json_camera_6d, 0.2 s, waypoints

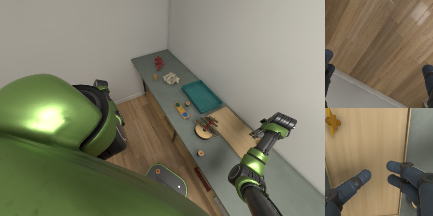R 630 176 739, -9 60 79, -84 38 -38, 23, tips 0 -20 146, 12 20 146, -12 20 147. L -486 8 943, 0 57 82, -53 70 -48, 126, tips 0 75 145, 12 -74 147, -12 -74 147. Base. Camera 876, 0 -56 -83
{"right": {"position": [0.630, 0.176, 0.739], "rotation": [0.530, 0.702, -0.476, -0.843, 0.378, -0.382], "gripper": 0.023, "thumb": [0.000, -0.020, 0.146], "index": [0.012, 0.020, 0.146], "middle": [-0.012, 0.020, 0.147]}, "left": {"position": [-0.486, 0.008, 0.943], "rotation": [0.848, 0.436, -0.301, -0.529, 0.700, -0.480], "gripper": 0.126, "thumb": [0.000, 0.075, 0.145], "index": [0.012, -0.074, 0.147], "middle": [-0.012, -0.074, 0.147]}, "base": [0.000, 0.000, 0.000]}

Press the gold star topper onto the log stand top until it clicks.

{"right": {"position": [0.694, 0.207, 0.757], "rotation": [0.470, 0.730, -0.496, -0.878, 0.328, -0.349], "gripper": 0.023, "thumb": [0.000, -0.020, 0.146], "index": [0.012, 0.020, 0.146], "middle": [-0.012, 0.020, 0.147]}, "left": {"position": [-0.486, 0.008, 0.943], "rotation": [0.849, 0.436, -0.300, -0.529, 0.700, -0.480], "gripper": 0.126, "thumb": [0.000, 0.075, 0.145], "index": [0.012, -0.074, 0.147], "middle": [-0.012, -0.074, 0.147]}, "base": [0.000, 0.000, 0.000]}
